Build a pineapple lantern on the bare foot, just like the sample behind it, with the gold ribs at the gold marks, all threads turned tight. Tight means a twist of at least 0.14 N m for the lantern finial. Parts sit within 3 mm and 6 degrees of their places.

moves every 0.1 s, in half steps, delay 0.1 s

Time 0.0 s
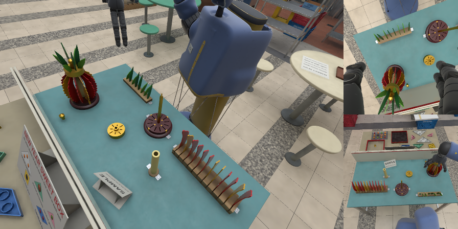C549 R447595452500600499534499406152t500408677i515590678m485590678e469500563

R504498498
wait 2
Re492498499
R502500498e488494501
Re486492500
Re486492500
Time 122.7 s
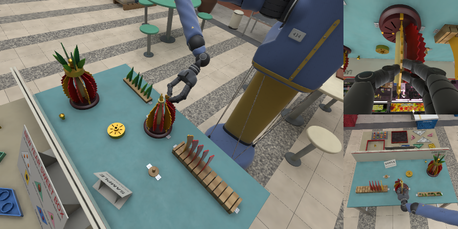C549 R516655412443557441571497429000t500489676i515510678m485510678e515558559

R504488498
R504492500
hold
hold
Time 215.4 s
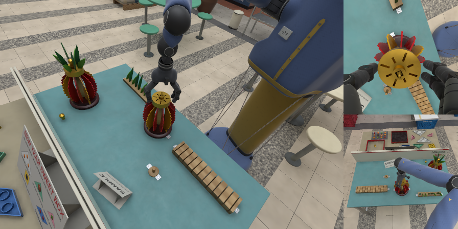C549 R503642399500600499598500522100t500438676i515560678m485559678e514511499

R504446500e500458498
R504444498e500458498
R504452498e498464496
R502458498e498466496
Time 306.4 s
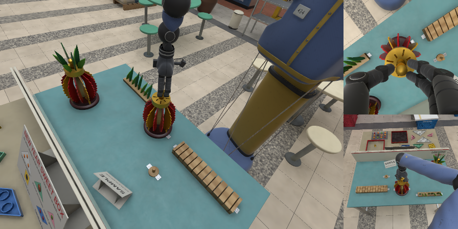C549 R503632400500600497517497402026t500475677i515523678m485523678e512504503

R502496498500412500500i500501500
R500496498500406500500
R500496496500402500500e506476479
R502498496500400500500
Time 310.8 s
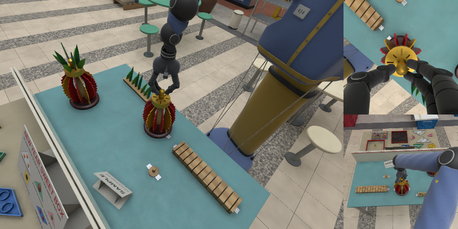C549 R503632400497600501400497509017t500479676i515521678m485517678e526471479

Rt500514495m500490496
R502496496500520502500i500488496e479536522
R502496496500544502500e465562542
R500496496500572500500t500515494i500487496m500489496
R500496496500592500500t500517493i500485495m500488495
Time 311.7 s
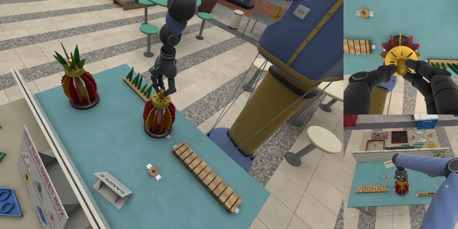C549 R504632399499600502443498582014t500480676i515519678m485515677e518486489

R496496500502604502500e487538513
R496496500500606500500
R496496502500606500500
R496496504502606500500e488542519
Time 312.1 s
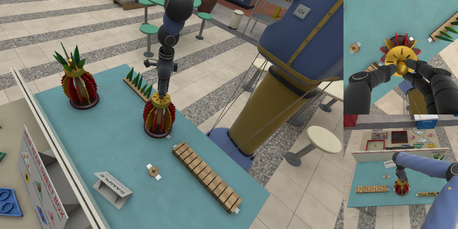C549 R503632399502600503525497597014t500480676i515519678m485515677e514497494

R498496504502604500500
R498496504502604502500
R499494506502606502500e492538521
R499494506502604500500
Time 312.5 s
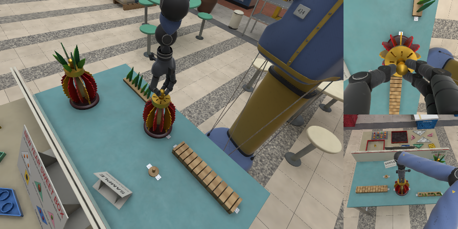C549 R503632399503600501585497552014t500480676i515519678m485515677e512504498

R501494506500600500500e494532521
R501494506500600500500
R503494506500600500500
R503494506502602500500
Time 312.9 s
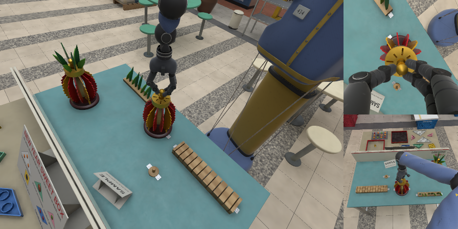C549 R502632399503600499598497481014t500481676i515519678m485515677e511511503

R504494504502600500500e497526512
R506494505500598498500
R508494503500600500500
R508494503500600500500e497528508
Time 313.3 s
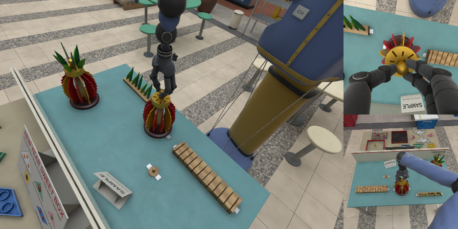C549 R502632400502600497560496420014t500481676i515520678m485516678e510517507

R508494501500598500500e497526506
R508494499500594500500e498516502
R506494499500580498500e503480492
R502494498500562498500e506450485
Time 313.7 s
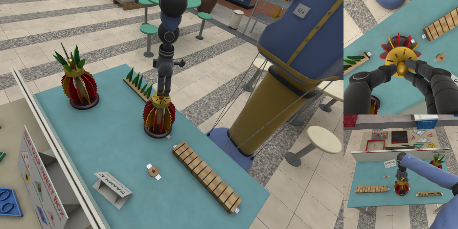C549 R503632401499600497503497400014t500481676i515518677m485518678e510520508

R502494498500536500500
Ri500489496m500482493
hold
hold
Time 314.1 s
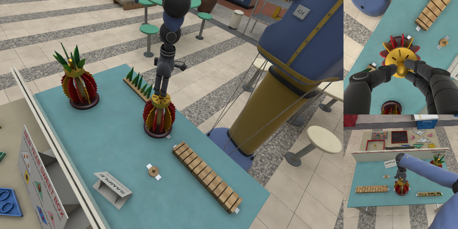C549 R504632400499600497474497403014t500481676i515516677m485519679e511513506

R500496498500512500500e501484492
R500496498500522500500e503470488
R500496498500524500500
R498496500500524500500
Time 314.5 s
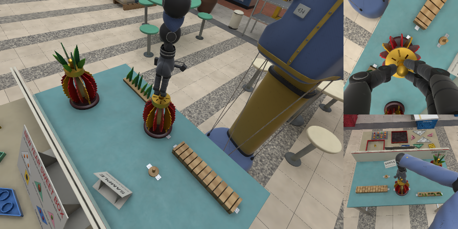C549 R504632400499600497468497405014t500481676i515515677m485519679e511510504

R498496500500516500500i500492496m500480492
hold
hold
Rt500514494i500495498m500484495
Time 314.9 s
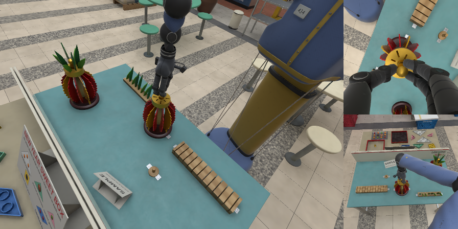C549 R504632400499600497458497409014t500481676i515514677m485520679e511510504

Rt500505498i500498499m500494498
Rt500499500i500501500m500501500
Rt500498500i500502500m500502500
Rt500497500i500504500m500503500
Rt500496500i500504500m500504500
Rt500495500i500506500m500504499
Ri500507500m500502499
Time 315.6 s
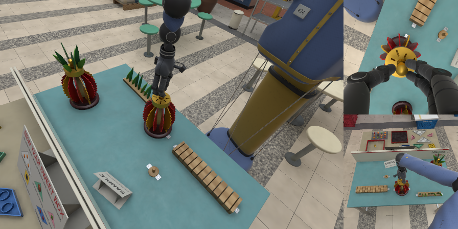C549 R503632400499600497458497409022t500477676i515519677m485524679e511510505

Rt500498500i500506501
Ri500503501
Ri500500501
hold
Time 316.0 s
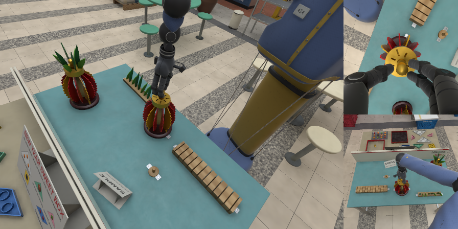C549 R503632400499600497458497409030t500473676i515526678m485525678e511510505

hold
hold
hold
R504496498
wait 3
R502474498e502488498
R502452498e504474502
R504442498e506466505
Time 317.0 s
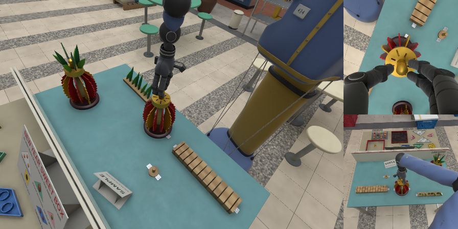C549 R503629400499600497458497409030t500473676i515525678m485525678e512507505

R506450501e508458499
R504468498e506470497
hold
hold
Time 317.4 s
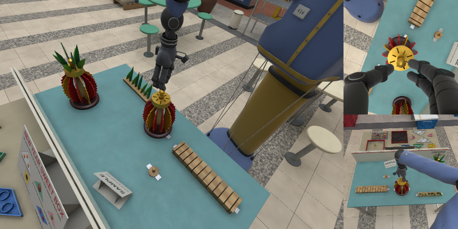C549 R503621400498600497458496409030t500473676i515525678m485525678e513500505

hold
R496504532498496504500t500504500i500495500m500496500
R490508567495488508500m500495500
R485514599493484511500t500504500i500494500m500495500e503508613
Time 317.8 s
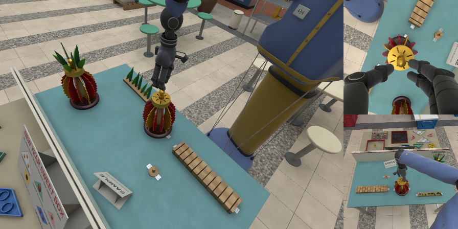C549 R503621402498600497459496409028t500474676i515525678m485525678e513501508

R483518613490480513500t500504500i500494500m500495500e510512628
R483520617490478513500t500504500i500496500m500495500e517518641
R481518615491478511500t500501500i500499500m500499500e524524644
R481520615491478511500t500505499i500496499m500496499e534530649
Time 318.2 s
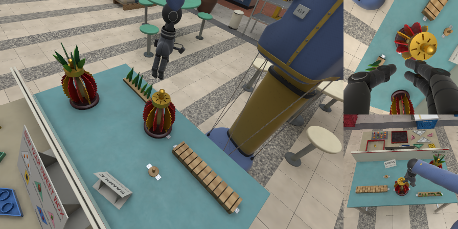C549 R498625425490599490473487405016t500479676i515518678m485519678e515502535

R481524615489478511500t500502500i500499500m500499500e544538650
R482536609489480509500t500503499i500496499m500497499e549542640
R483550597491482509500t500499500i500501500m500501500e549546624
R490572571493486507500m500500501e533552580
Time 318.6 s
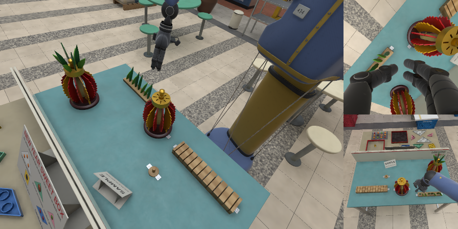C549 R493632449485597480490478403011t500482676i515515678m485516678e523509565

R496590540496492504500t500499501m500501501
R498600514
R498594500
R499580494e490542485
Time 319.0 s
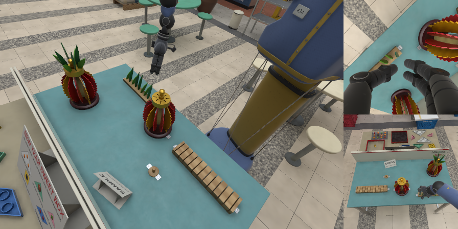C549 R491653460484596476497475403013t500482676i515516678m485517678e526523574

R499560494e490530483
R500532496e493518489
hold
hold
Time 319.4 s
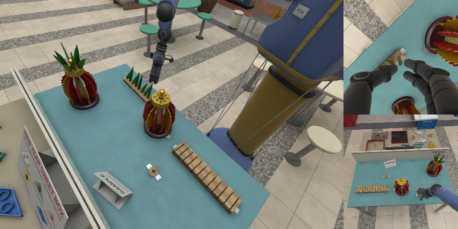C549 R490664459484596476497475403013t500482677i515516678m485517678e525526572

hold
hold
hold
hold
hold
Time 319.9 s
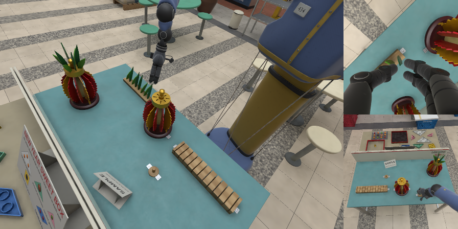C549 R490664459484596476497475403013t500482677i515516678m485517678e525526572

R494510495
R487524492
R487530492
R491524495
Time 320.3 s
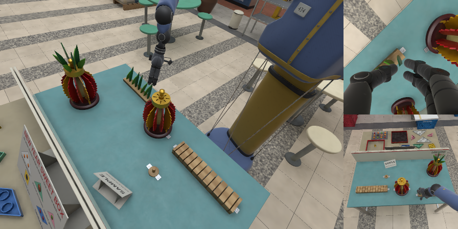C549 R488668458484596476497475403013t500482677i515516678m485517678e524528570

R496518496
R498516496
R499516494
R499514494
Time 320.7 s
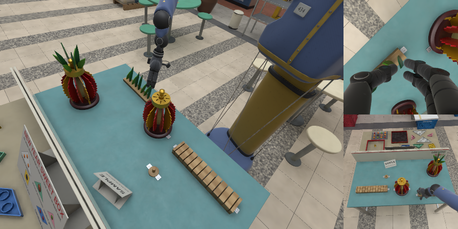C549 R487673457484596476497475403013t500482677i515516678m485517678e523531568

R500508496
hold
hold
hold
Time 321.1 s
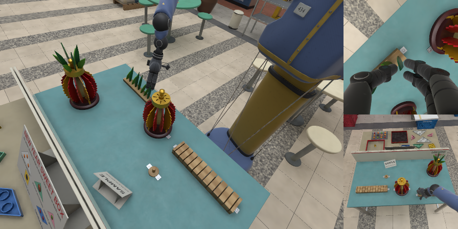C549 R486675457484596476497475403013t500482677i515516678m485517678e522532567

hold
Rt500504500i500496500m500495500
Rt500505500i500495500m500494500
Rt500505500
Rt500505500i500495500m500494500
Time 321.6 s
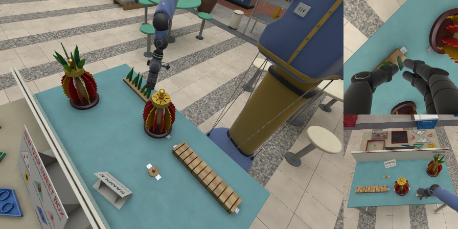C549 R486675457484596476497475403005t500485677i515513678m485513679e522532567

Rt500505500i500495500m500494500
Rt500505500i500495500
R502494500t500503499i500497499m500497499
R502484500t500506497i500495497m500496497e500490500
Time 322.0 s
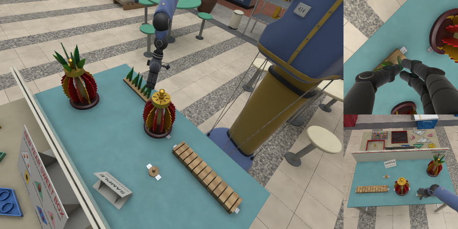C549 R486675457484596476497475403000t500490677i515509679m485507679e522532567

R502468498t500509495i500493496m500494496
R502444498t500508496
R504424498i500493497m500495498
R504400498e510454519
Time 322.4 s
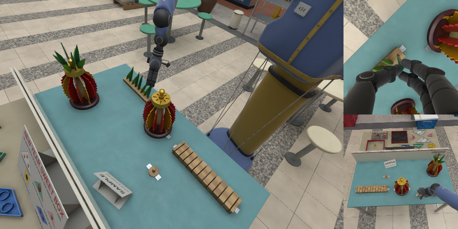C549 R486669457483596476497475403000t500492675i515508677m485505676e523529568

R505382492e510442517
R513378477e507446509
R525386456500500498500e498446486
R537404438
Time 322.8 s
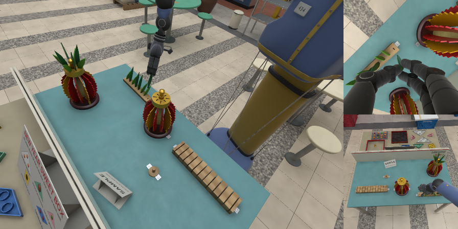C549 R488643454483595475497474403000t500492675i515508677m485504676e525515571

R541414424
R546426417500500496500
R548430415e479462435
R550434417500500496500e481456434
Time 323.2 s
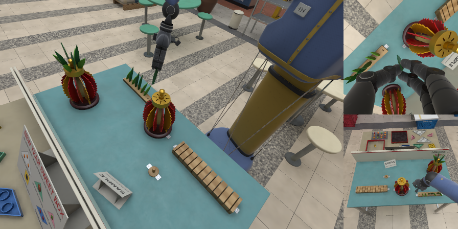C549 R496626438485596475496474403000t500492675i515508677m485504676e521506559

R550434417
R550434417500500498500
R550438417500500498500e486466430
R539456422500500498500e487472432
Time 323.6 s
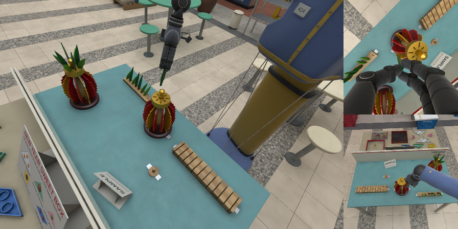C549 R505614423486596475496474404000t500492675i515508677m485504676e518500547

R528482431498500498500e489490440
R513516453
R500536478500500498500
R497530494
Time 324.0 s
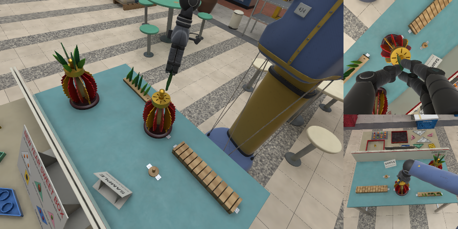C549 R511611408487596475495474404000t500492675i515508677m485504676e515498532

hold
Ri500492497
R506496499
R504498498
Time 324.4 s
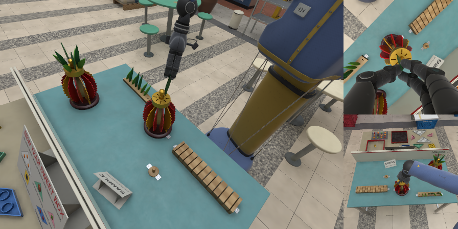C549 R510614408488596475495474404000t500492675i515508677m485504676e515498532

hold
hold
hold
R504502502
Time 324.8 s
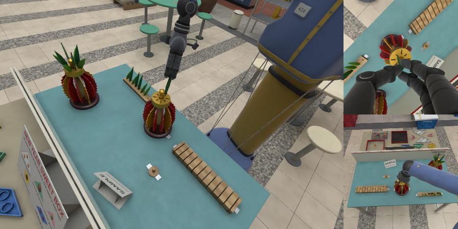C549 R510614408488596475495474404000t500492675i515508677m485504676e515499532

R504506504
R504506502
R502502500
R502502498
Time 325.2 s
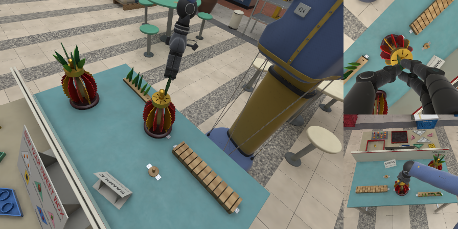C549 R510616409488596475495474404000t500492675i515508677m485504676e515500533

R502502498
R504502498
R504502498
R504502498
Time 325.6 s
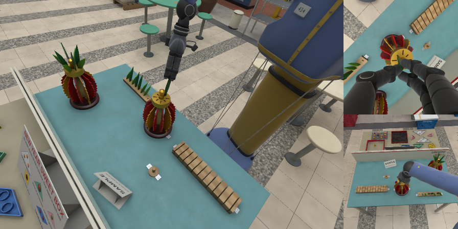C549 R510617409488596475495474404000t500492675i515508677m485504676e514500532

R502502500
hold
hold
hold
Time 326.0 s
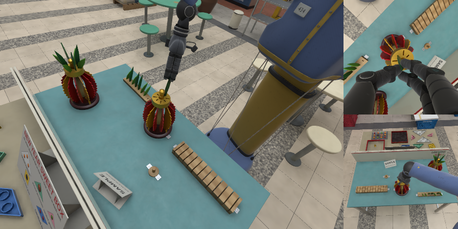C549 R510618409488596475495474404000t500492675i515508677m485504676e514501533

R504502496502500500500
R505506494504500500500
R505508494504500500500
R504506496
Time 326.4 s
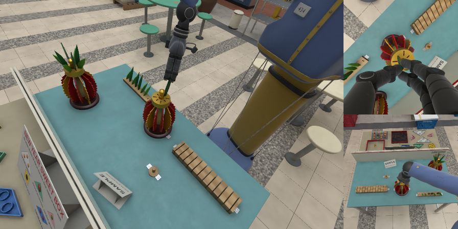C549 R510619408488596477495476403000t500492675i515508677m485504676e514501530

R502504498502500500500
hold
hold
hold
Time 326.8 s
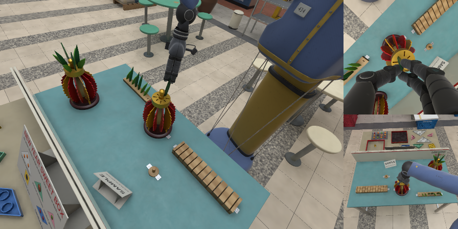C549 R510620408488597477495477403000t500492675i515508677m485504676e514501529

Rt500495500i500503500m500503500
Rt500496499
Rt500496499m500503500
Rt500496499i500503499m500504500
Rt500493501i500503499m500504500
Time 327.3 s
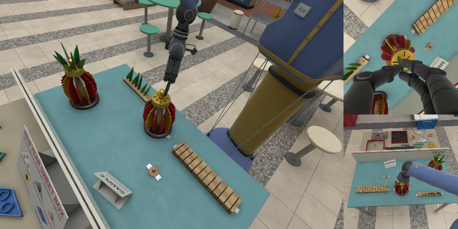C549 R510620408488597477495477403000t500488675i515511677m485507676e514501529

Rt500493502i500504500m500505500
Ri500506501m500505501
Rm500506501
Ri500504501m500506501
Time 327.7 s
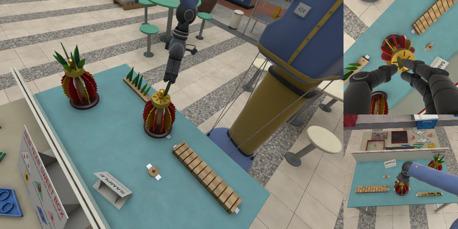C549 R510620408488597477495477403009t500481676i515514677m485511676e514501529

Rm500506501
hold
hold
R508476503t500501500i500499500m500499500e503488506
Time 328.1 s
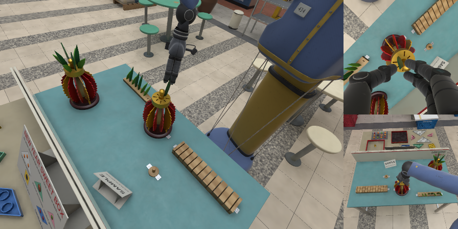C549 R510620408488597477495477403015t500481676i515518678m485518678e514501529

R511454507t500504498i500497499m500496499e508472517
R511436507t500501500i500499500m500499500
R509434513t500504499i500497499m500497499
R489444543497500506500t500507498i500495499m500496499
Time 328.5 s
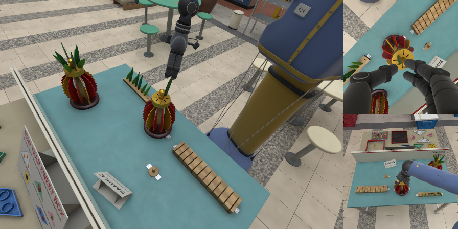C549 R511610410487597477495476403011t500483676i515516677m485516677e516494533

R471468579493500509500t500500501i500499500m500500501e526500610
R463500600491500511500t500497501i500501501e530524626
R463528598491500509500t500495502i500503501e531544622
R466554585493500509500e527556604
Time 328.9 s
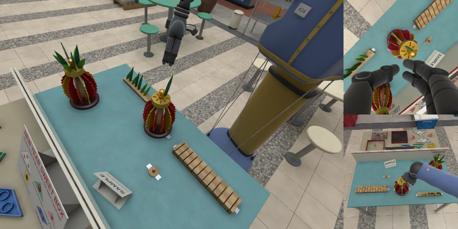C549 R504606426481594472497471404009t500484676i515515677m485516678e522498557

R470570573495500509500e526562593
R475576564495500508500e525562579
R477580562495500508500e528562576
R477580560495500508500e528562570
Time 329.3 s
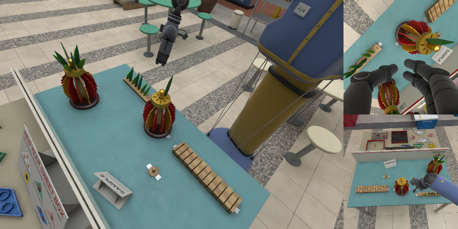C549 R498620441477592469499468405012t500482677i515516678m485516678e526507570

R477582560493500507500e531558566
R479582560493498507500
R479582560495498508500
R477582560495500508500
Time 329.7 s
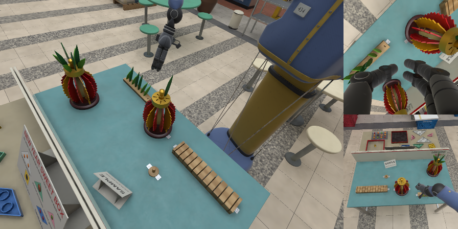C549 R492640456473589465501464407012t500482677i515516678m485516678e533521586

R477582558493500507500
R477582558493500507500e531540544
R477582560495500508500
R476580554495498508500
